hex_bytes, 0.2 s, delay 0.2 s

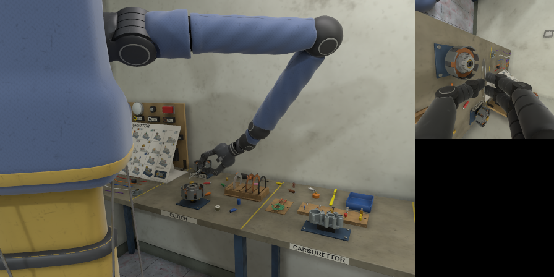R -37 449 1359, -74 54 41, -47 -84 26, 0, tips 0 -10 175, 15 8 177, -15 8 177. Base. Camera 632, -1 22 97, 100 4 0

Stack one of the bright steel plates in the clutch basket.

8256FA8927CC803803FFF800800800800800800800800800800800800
